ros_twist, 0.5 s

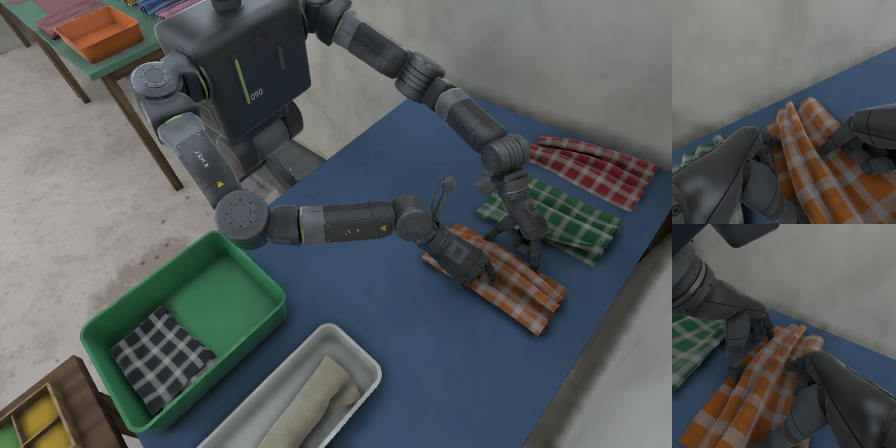R 648 5 13, 0 37 -93, 100 0 0, 69, tips 15 -10 123, 15 105 124, 7 44 74, -10 40 66, -22 39 60. L 705 77 13, -3 -30 -95, -100 9 0, 69, tips 15 10 123, 15 -105 124, 6 -43 74, -10 -40 66, -21 -39 60. Base. Camera 778 -454 740, -48 39 -79, 74 66 -12

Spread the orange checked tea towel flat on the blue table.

right_twist: {linear: {x: -0.090, y: 0.002, z: -0.001}, angular: {x: 0.00, y: 0.00, z: 0.00}}
right_gripper: {position: 0.068}
right_thumb: {thumb_x: 0.001, thumb_y: 0.003, thumb_z: -0.002}
right_index: {index_x: 0.000, index_y: 0.000, index_z: 0.000}
right_middle: {middle_x: 0.000, middle_y: 0.000, middle_z: 0.000}
right_ring: {ring_x: 0.000, ring_y: 0.000, ring_z: 0.000}
right_little: {little_x: 0.000, little_y: 0.000, little_z: 0.000}
left_twist: {linear: {x: -0.091, y: 0.004, z: 0.000}, angular: {x: 0.00, y: 0.00, z: 0.00}}
left_gripper: {position: 0.067}
left_thumb: {thumb_x: 0.000, thumb_y: -0.003, thumb_z: -0.001}
left_index: {index_x: 0.001, index_y: 0.002, index_z: 0.002}
left_middle: {middle_x: 0.000, middle_y: 0.000, middle_z: 0.000}
left_ring: {ring_x: 0.000, ring_y: 0.000, ring_z: 0.000}
left_little: {little_x: 0.000, little_y: 0.000, little_z: 0.000}
cmd_vel: {linear: {x: 0.000, y: 0.000}, angular: {z: 0.000}}
